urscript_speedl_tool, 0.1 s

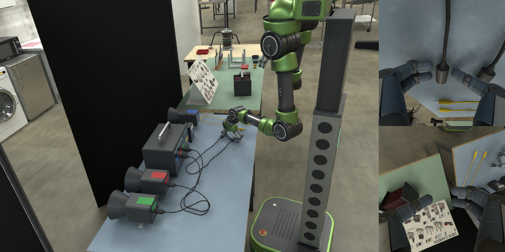R 427 694 1947, -34 93 -11, -39 -25 -89, 32, tips 0 -25 129, 12 24 130, -12 24 130. L 168 980 1514, 15 98 13, -77 3 64, 32, tips 0 25 130, 12 -24 130, -12 -24 130. Base. Camera 983, -5 49 87, 99 10 0

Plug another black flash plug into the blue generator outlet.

speedl(in_tool([0.000, 0.000, 0.000, 0.00, 0.00, 0.00]), a=5) # right
rq_move(190) # right
set_thumb([0.000, 0.000, 0.000]) # right
set_index([0.000, 0.000, 0.000]) # right
set_middle([0.000, 0.000, 0.000]) # right
speedl(in_tool([0.000, 0.000, 0.000, 0.00, 0.00, 0.00]), a=5) # left
rq_move(193) # left
set_thumb([0.000, -0.022, -0.002]) # left
set_index([0.000, 0.021, 0.000]) # left
set_middle([0.000, 0.016, 0.000]) # left
set_base([0.000, 0.000, 0.00])
